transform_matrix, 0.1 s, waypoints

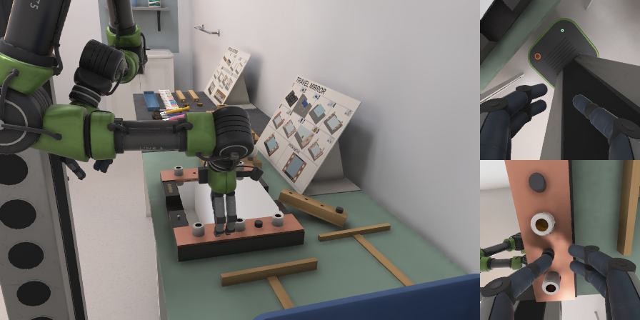R 264 -157 66, 0 1 -100, 0 -100 -1, 21, tips 0 -19 144, 12 19 146, -12 19 146. L 6 2 151, 4 0 -100, -75 -66 -3, 33, tips 0 25 145, 12 -24 147, -12 -24 146. Base. Camera 90 -871 505, 27 89 -37, 96 -28 3
right matrix: 1.000 -0.003 0.003 0.264 -0.003 -1.000 0.008 -0.157 0.003 -0.008 -1.000 0.066; gripper: 0.021; thumb: 0.000 -0.019 0.144; index: 0.012 0.019 0.146; middle: -0.012 0.019 0.146
left matrix: 0.656 -0.754 0.039 0.006 -0.754 -0.657 0.002 0.002 0.025 -0.031 -0.999 0.151; gripper: 0.033; thumb: 0.000 0.025 0.145; index: 0.012 -0.024 0.147; middle: -0.012 -0.024 0.146
base: 0.000 0.000 0.000

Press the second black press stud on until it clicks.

right matrix: 1.000 -0.004 -0.004 0.265 -0.004 -1.000 0.013 -0.159 -0.004 -0.013 -1.000 0.073; gripper: 0.023; thumb: 0.000 -0.022 0.146
left matrix: 0.656 -0.754 0.037 0.006 -0.754 -0.657 0.004 0.002 0.022 -0.031 -0.999 0.151; gripper: 0.032; index: 0.012 -0.025 0.147
base: 0.000 0.001 0.000
